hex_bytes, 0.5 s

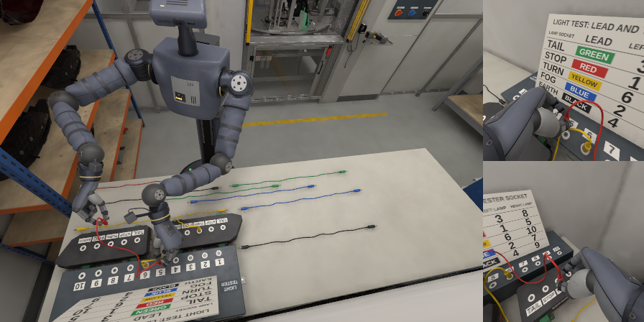R -428 727 284, 46 80 -39, -64 0 -77, 0, tips 14 36 125, 16 59 126, 7 44 64, -10 43 56, -22 42 51. L -215 769 162, -31 80 -52, -86 -1 50, 1, tips 14 -36 125, 16 -59 126, 7 -45 62, -10 -43 56, -22 -42 51. Base. Camera 908, 5 79 61, 100 -6 0

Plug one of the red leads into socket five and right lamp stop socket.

802803805808809804FFF8008008008008008008008008008008008008008008007C08B87F58007FE7F4FFF80B7F17F980B8147EF800800800800800800800800800800800800
